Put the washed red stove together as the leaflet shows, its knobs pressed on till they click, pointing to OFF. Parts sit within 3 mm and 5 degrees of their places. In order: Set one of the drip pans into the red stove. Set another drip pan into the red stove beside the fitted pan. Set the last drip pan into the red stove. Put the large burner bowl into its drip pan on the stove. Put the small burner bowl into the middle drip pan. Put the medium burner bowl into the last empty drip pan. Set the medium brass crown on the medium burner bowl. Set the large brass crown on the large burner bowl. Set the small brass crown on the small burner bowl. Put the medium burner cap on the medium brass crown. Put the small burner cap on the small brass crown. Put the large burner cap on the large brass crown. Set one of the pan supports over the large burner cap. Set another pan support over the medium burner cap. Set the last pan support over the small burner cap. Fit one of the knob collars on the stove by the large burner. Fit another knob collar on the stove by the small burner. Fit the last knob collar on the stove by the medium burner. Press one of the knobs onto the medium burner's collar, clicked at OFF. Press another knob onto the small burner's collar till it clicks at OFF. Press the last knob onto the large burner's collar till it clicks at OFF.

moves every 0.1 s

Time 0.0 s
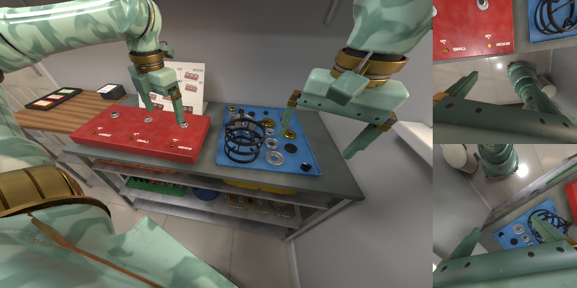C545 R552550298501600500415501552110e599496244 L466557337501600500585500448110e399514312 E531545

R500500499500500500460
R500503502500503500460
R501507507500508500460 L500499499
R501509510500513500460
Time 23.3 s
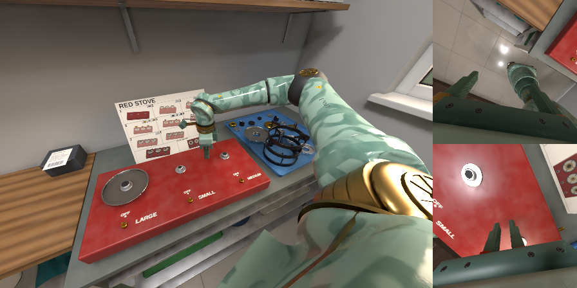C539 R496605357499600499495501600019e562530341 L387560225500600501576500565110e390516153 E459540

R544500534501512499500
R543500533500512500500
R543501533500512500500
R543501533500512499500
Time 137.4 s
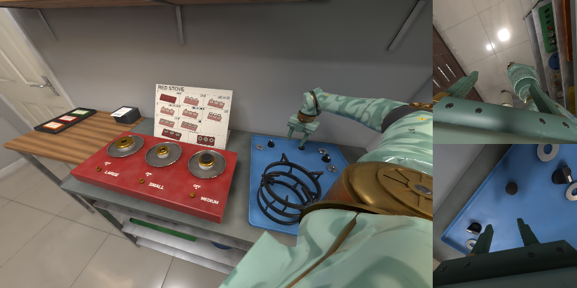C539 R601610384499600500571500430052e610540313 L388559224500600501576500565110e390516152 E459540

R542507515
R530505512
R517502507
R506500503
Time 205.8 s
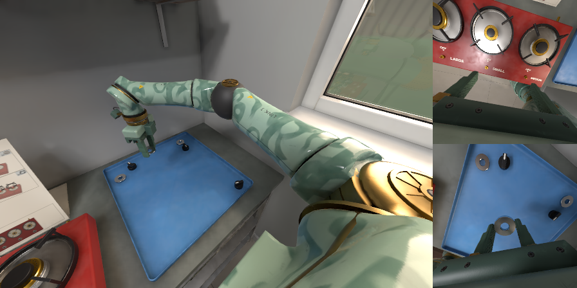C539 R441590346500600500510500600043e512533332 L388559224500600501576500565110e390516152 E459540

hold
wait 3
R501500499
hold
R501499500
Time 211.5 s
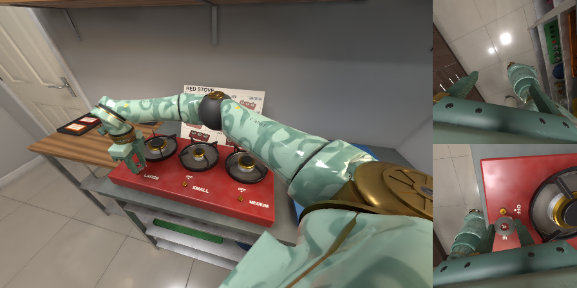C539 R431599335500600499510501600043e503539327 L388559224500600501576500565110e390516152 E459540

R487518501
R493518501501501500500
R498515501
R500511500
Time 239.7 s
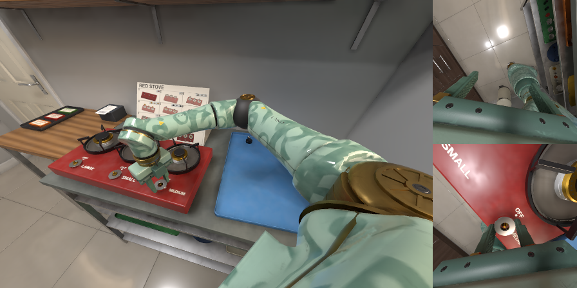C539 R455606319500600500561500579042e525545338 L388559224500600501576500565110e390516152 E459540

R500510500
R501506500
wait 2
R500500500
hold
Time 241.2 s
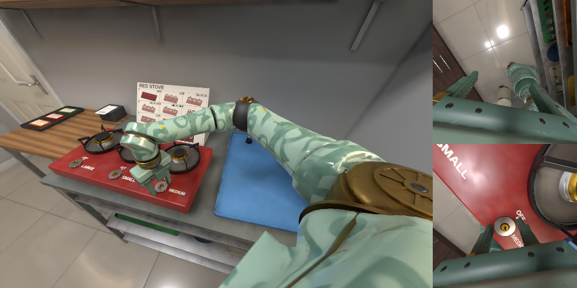C539 R455609320500600500561500579052e525546338 L388559224500600501576500565110e390516152 E459540

hold
R501497499
R501490499
R502481500
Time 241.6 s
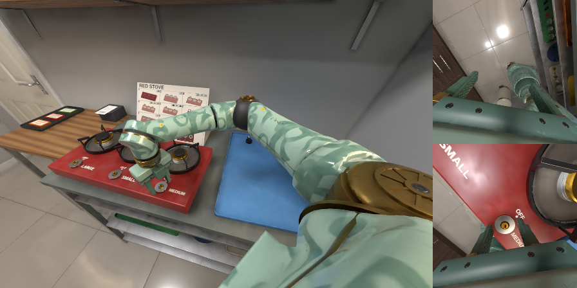C539 R455606320500600500561500579051e525545338 L388559224500600501576500565110e390516152 E459540

R509469505
R518462511
R530468520
R539480528
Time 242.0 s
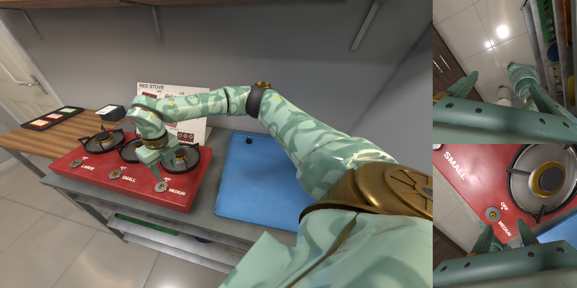C539 R464593326500600501561500580051e533537340 L388559224500600501576500565110e390516152 E459540

R545490533
R546497535
R545500536
R544500537
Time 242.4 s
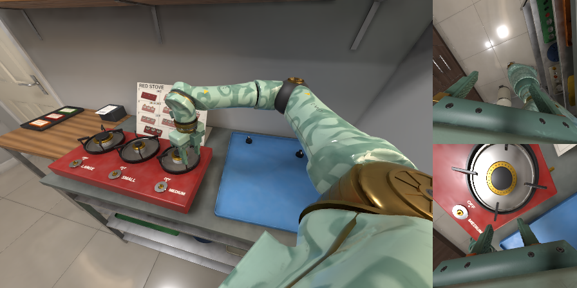C539 R483591341499600500561500580051e554535342 L388559224500600501576500565110e390516152 E459540

R544500538
R544501539
R543504539
R541508538
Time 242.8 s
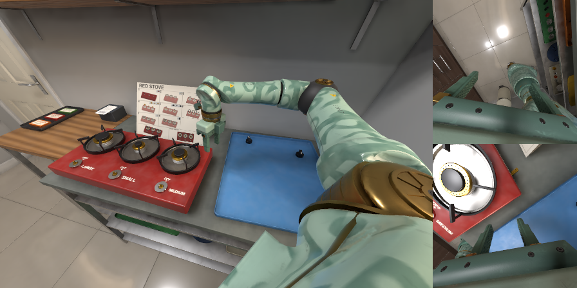C539 R501593357500600500561500580051e570535339 L388559224500600501576500565110e390516152 E459540

R541513538
R541516538
R540516538
R540516538
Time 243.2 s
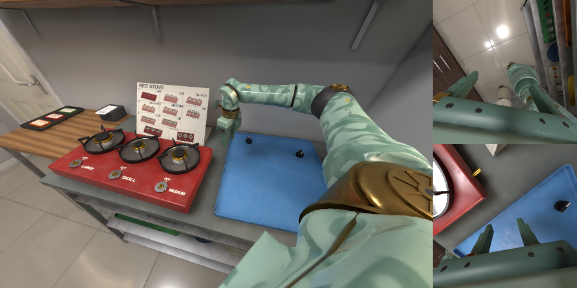C539 R519599374500600500561500580051e580537336 L388559224500600501576500565110e390516152 E459540

R539517538
R539517538
R539516538
R538516538
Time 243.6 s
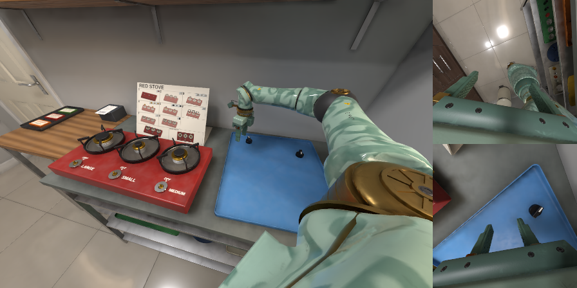C539 R536607390500600499561501580051e582540335 L388559224500600501576500565110e390516152 E459540

R536515537
R533514534
R525511526
R516507517
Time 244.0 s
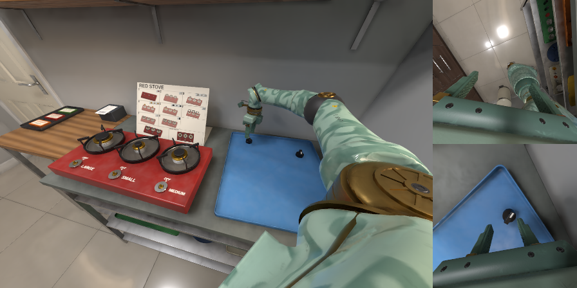C540 R548612402500600499561501579051e577543337 L388559224500600501576500565110e390516152 E459540

R507503509
hold
hold
hold
hold
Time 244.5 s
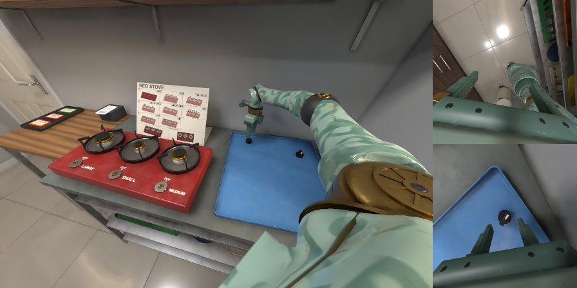C539 R549613404500600500561500580051e575544338 L388559224500600501576500565110e390516152 E459540

R500501499500500500492
R499508500
R499515500
R500521500
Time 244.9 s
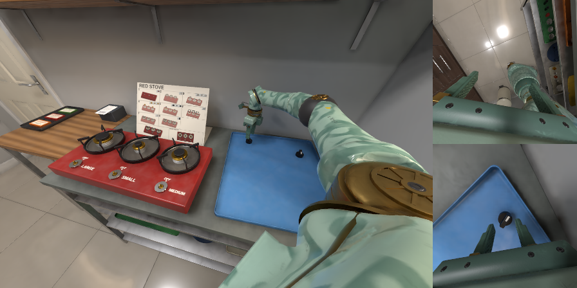C539 R549616404500600500561500580043e574545338 L388559224500600501576500565110e390516152 E459540

R501523500
R500519500
R500513500
R500506499
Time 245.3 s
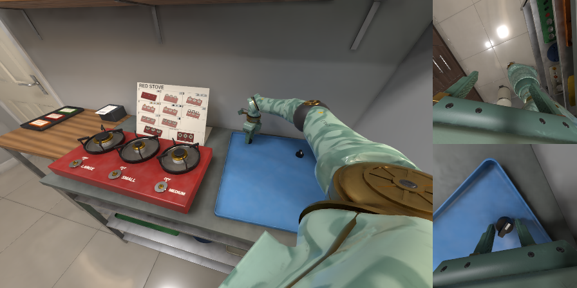C539 R549624404500600500561500580043e572549338 L388559224500600501576500565110e390516152 E459540

hold
hold
hold
R500499500500500500460
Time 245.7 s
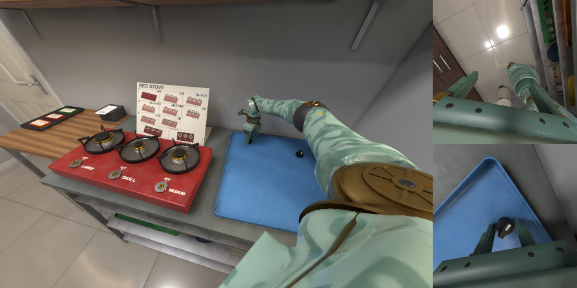C539 R549625404500600500561500580043e572549338 L388559224500600501576500565110e390516152 E459540

R500499500500500500460
R500500500500500500465
hold
R500495500
R500488500
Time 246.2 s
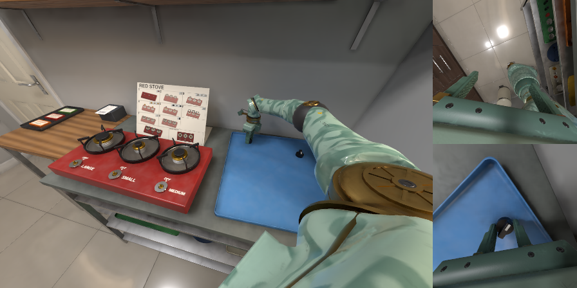C539 R549624404500600500561500580035e572549338 L388559224500600501576500565110e390516152 E459540

R498478497
R494469491
R486468482500501500500
R476475471500502500500
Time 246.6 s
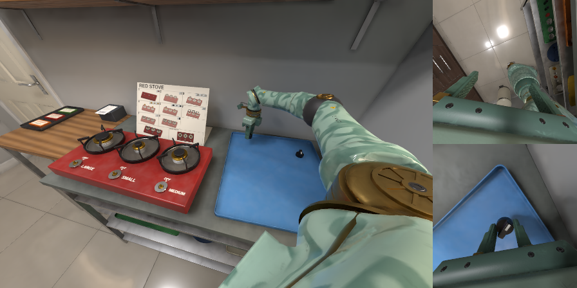C539 R546613400500600500561500579035e578543337 L388559224500600501576500565110e390516152 E459540

R469482464500503500500
R466485461499505500500
R465485461499506500500e505492498
R464485460499506500500e502492499
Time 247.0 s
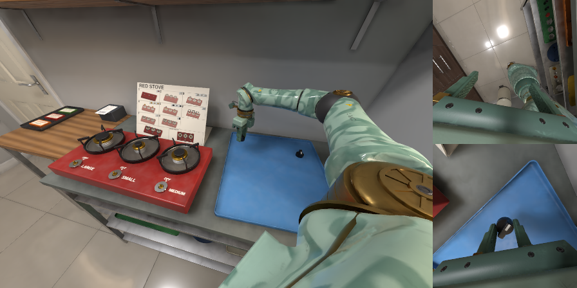C539 R532606385501600501566499575035e584540334 L388559224500600501576500565110e390516152 E459540

R465485460499505500500
R465485460499505500500
R464485461499506501500
R464485461499506501500
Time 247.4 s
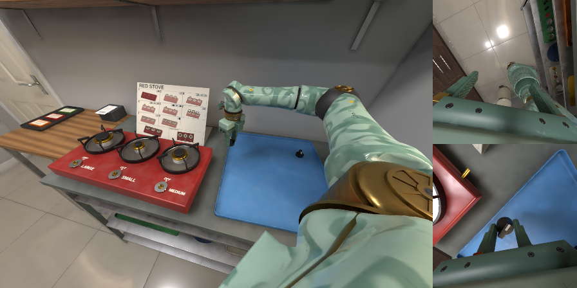C539 R518599369500600501572499570035e582538335 L388559224500600501576500565110e390516152 E459540

R463485461499506500500
R464485462499505500500
R463486462499505500500
R463487462500506500500
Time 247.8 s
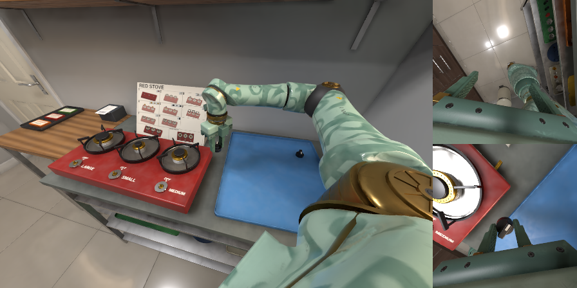C539 R502593352500600500577499564035e573537338 L388559224500600501576500565110e390516152 E459540

R463490461500506500500
R462495461499505501500e465498507
R462499461499505501500
R461500462500506500500
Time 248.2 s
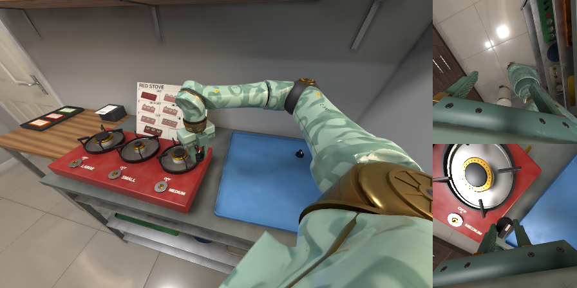C539 R486590336500600500582499557035e558535341 L388558224500600501576500565110e390516152 E459540

R461502463500506500500
R461505464499505500500
R461509466499504501500
R463511469500503501500
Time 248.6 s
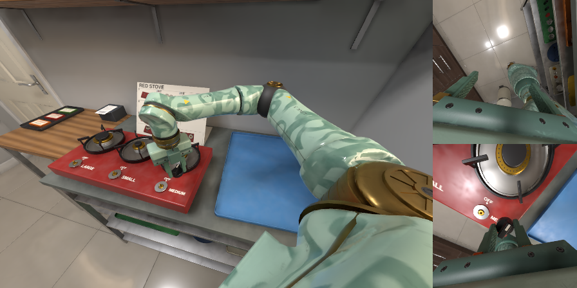C539 R471592323501600500586499551035e539538341 L388558224500600501576500565110e390516152 E459540

R469510475500502501500
R478508483
R487505490500501501500
R495502496
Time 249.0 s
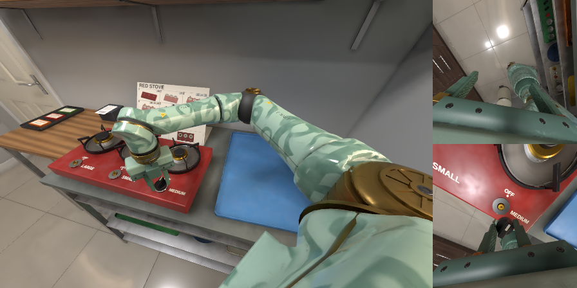C539 R459596313500600500587500549035e527541339 L388558224500600501576500565110e390516152 E459540

R499499499500500500500
hold
hold
R497501507
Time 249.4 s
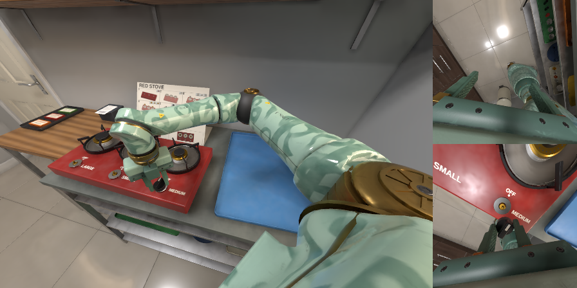C539 R459596313500600500588500548035e526541338 L388558224500600501576500565110e390516152 E459540

R493504515
R492510516
R493516513
R496516507
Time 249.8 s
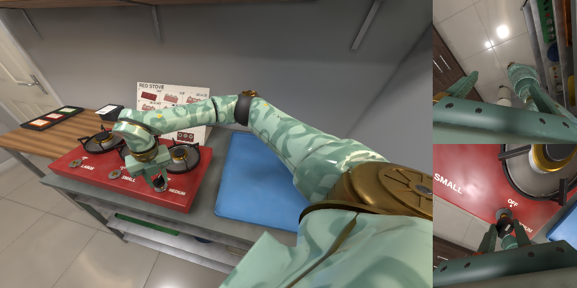C539 R456599318501600500588500548035e525542338 L388558224500600501576500565110e390516152 E459540

R499514502
R501511500
R501510500
R500510499
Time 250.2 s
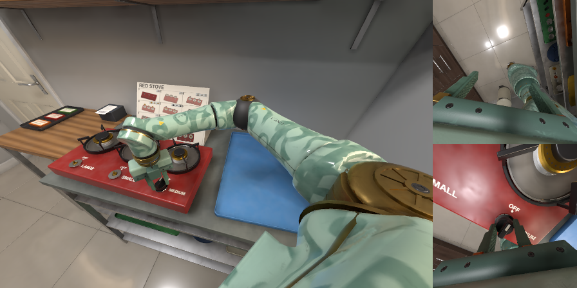C539 R455605319500600500588500548035e525545338 L388558224500600501576500565110e390516152 E459540

R500511499
R501512499
hold
hold
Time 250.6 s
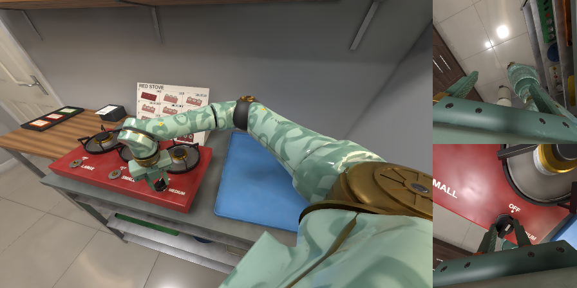C539 R455606320500600501588500548035e525546338 L388558224500600501576500565110e390516153 E459540

hold
R501507499
R501504499
R501501499
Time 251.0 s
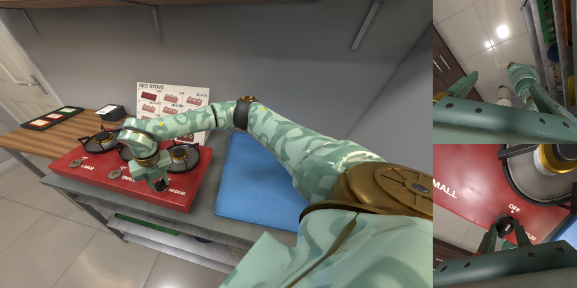C539 R455605319500600501588500548035e525545338 L388558224500600501576500565110e390516152 E459540

R501498499
hold
hold
hold
R501498499500500500510
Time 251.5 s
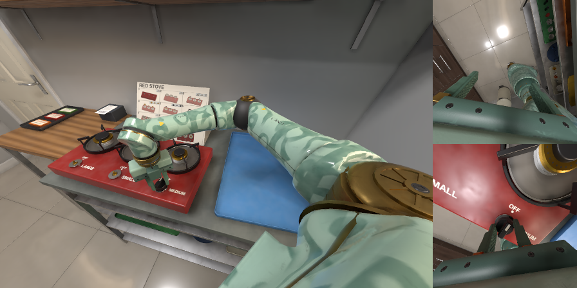C540 R455605319500600500588500548040e525545338 L388558224500600501576500565110e390516152 E459540

R501498499500500500509
hold
hold
R500495500
R500486500
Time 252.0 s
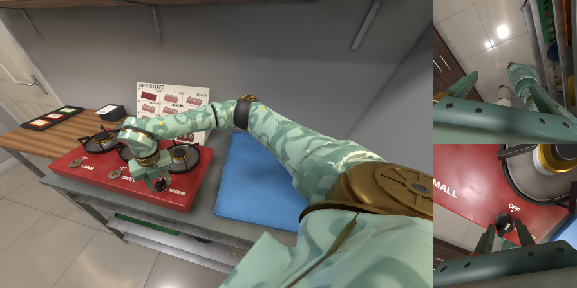C540 R455604319500600500588500548044e525545338 L388558224500600501576500565110e390516152 E459540

R506478502
R516473508
R528475515500502500500
R540480521500504499500
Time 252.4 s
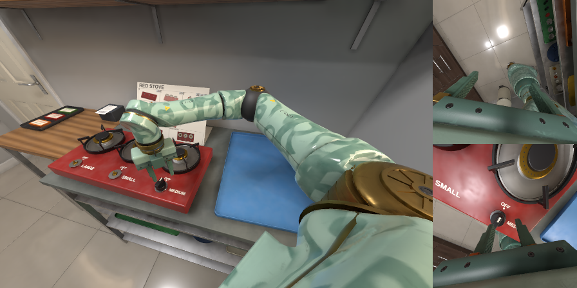C539 R461594323500600501588500547044e532539340 L388558224500600501576500565110e390516152 E459540

R548488525500507499500
R551495526499508500500
R551498525500509500500
R551500525500510499500
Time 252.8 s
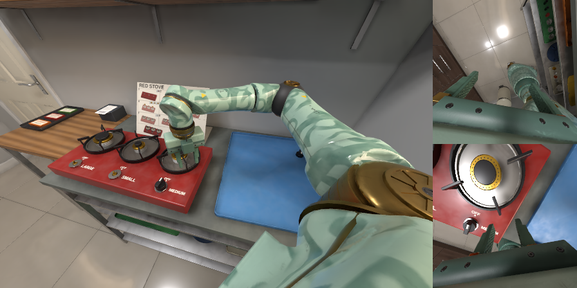C539 R482591333499600500593500537044e555537342 L388558224500600501576500565110e390516152 E459540

R551501525500510499500
R551503526500509499500
R551506526500509499500
R550508526500510500500
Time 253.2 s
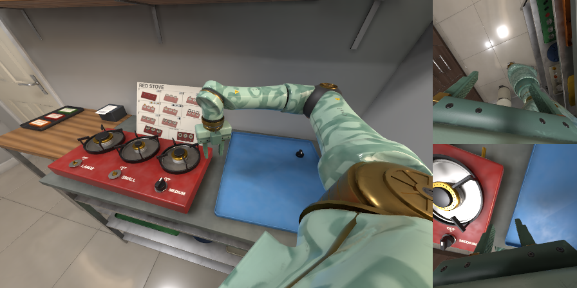C539 R503592344500600500597500524044e576538337 L388558224500600501576500565110e390516152 E459540

R551509524500510500500
R552510521500509499500
R553510518500509499500
R553509517501510500500
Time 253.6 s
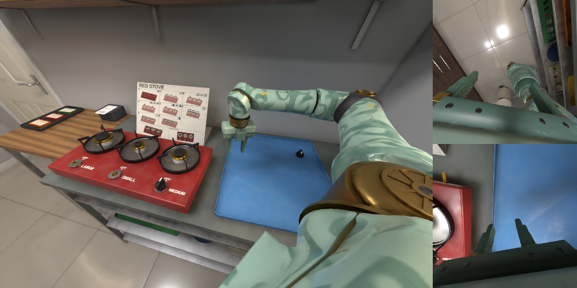C539 R525597353500600500599500510044e594539328 L388558224500600501576500565110e390516152 E459540

R554509516501510500500
R554509516500509499500
R554509517500509499500
R553509517500510499500
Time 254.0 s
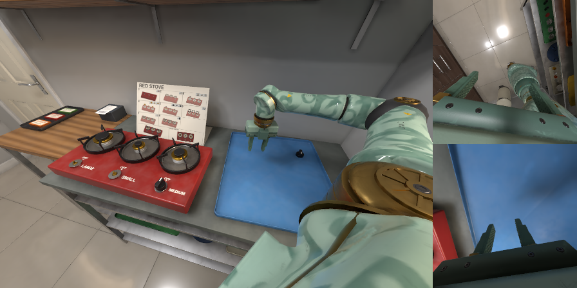C539 R548601360500600500600500496044e607539317 L388558224500600501576500565110e390516152 E459540

R553509516500510500500
R554509516501509500500
R553509515501509500500
R554509515500510499500e511502487
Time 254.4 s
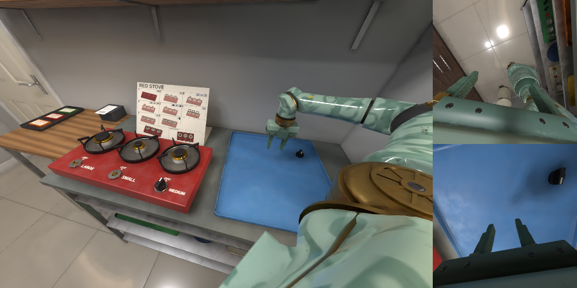C539 R568604366500600500599500484044e613538309 L388558224500600501576500565110e390516152 E459540

R554509515500510499500
R553509514501509500500
R552509512501507500500
R551508512500505499500
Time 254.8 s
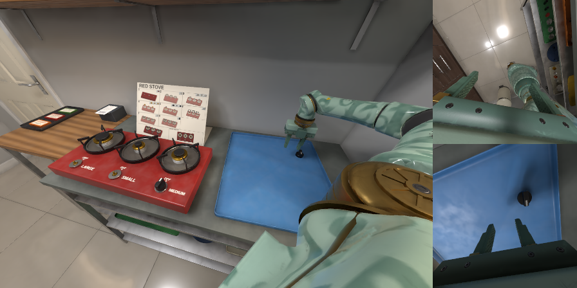C539 R594609373499600500595501469044e616539305 L388559224500600501576500565110e390516152 E459540

R543507510500504499500
R531505507
R517502505
R507501502
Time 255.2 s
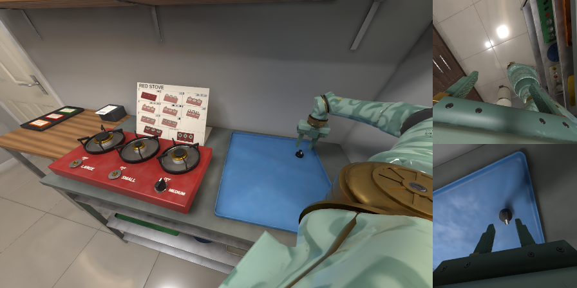C539 R608611376500600500594500466044e615539306 L388559224500600501576500565110e390516152 E459540

hold
hold
hold
R500507500500500500479
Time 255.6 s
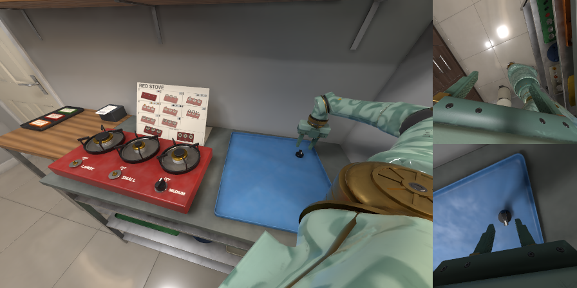C539 R608612377500600500594500466043e615539307 L388559224500600501576500565110e390516152 E459540

R500514500500501500500
R500518500
R500519500
R500516500
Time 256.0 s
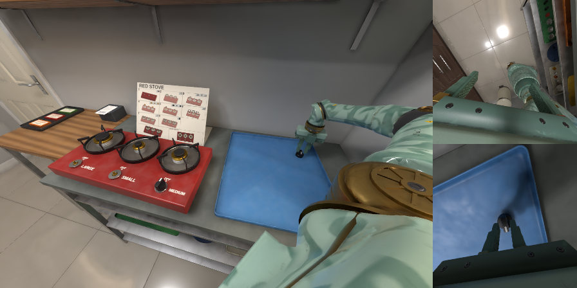C539 R608620377500600500594500465023e614539309 L388559224500600501576500565110e390516152 E459540

R500511500
hold
hold
hold
R500500500501500500477
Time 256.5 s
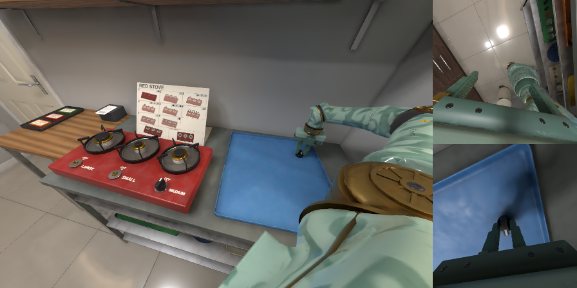C539 R608622377500600500594500465023e613540309 L388559224500600501576500565110e390516152 E459540

hold
R500500499500500500500
hold
R500495500
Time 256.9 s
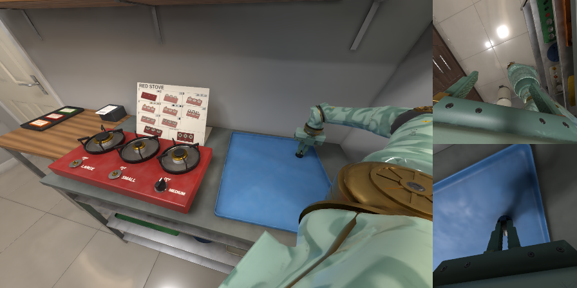C539 R608622377500600500594500465011e613540309 L388559224500600501576500565110e390516152 E459540

R500486500e504501495
R496477498500499500500e506500492
R488469496500498500500e506497490
R478471492500494500500e506496491
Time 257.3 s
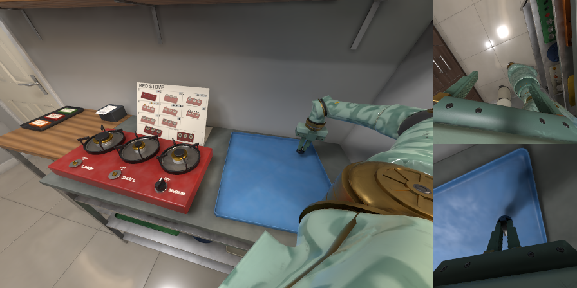C539 R606613376500600501594500467011e615539306 L388559224500600501576500565110e390516152 E459540

R467481489499488500500e503497495
R464490490499484500500e501499498
R468494491499481500500
R473495492500480501500
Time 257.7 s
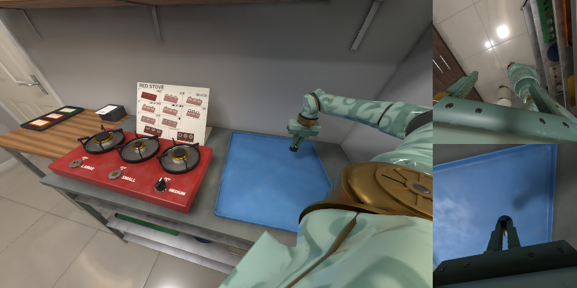C540 R592607372501600500599499488011e616538304 L388559224500600501576500565110e390516152 E459540

R475495492500481501500
R477495492500481500500
R477495493500481500500
R477496492499481500500
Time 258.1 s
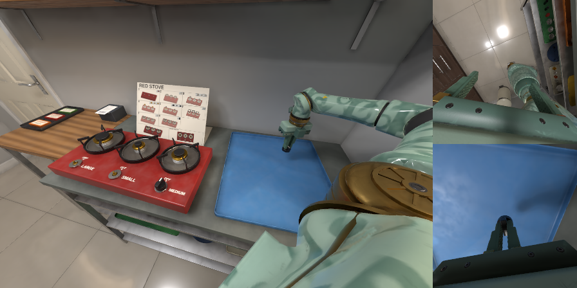C539 R582605369500600501599499516011e616538305 L388558224500600501576500565110e390516152 E459540

R477495492499481500500
R477495493500481500500
R476495493500481500500
R476496492500481500500
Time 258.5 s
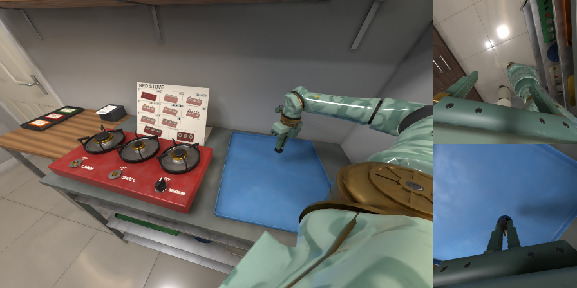C539 R573603366501600501592499540011e614537308 L388558224500600501576500565110e390516152 E459540

R477495492500481501500
R477495492500481501500
R477495492500481500500
R476495493500481500500
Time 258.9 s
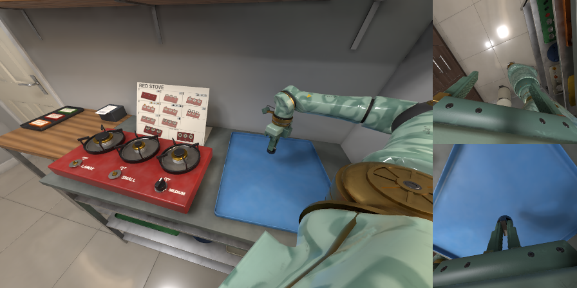C539 R562601362500600501574499567011e612537310 L388558224500600501576500565110e390516152 E459540

R476495493499481500500
R477495493499481500500
R477496492500481500500
R477495493500482500500
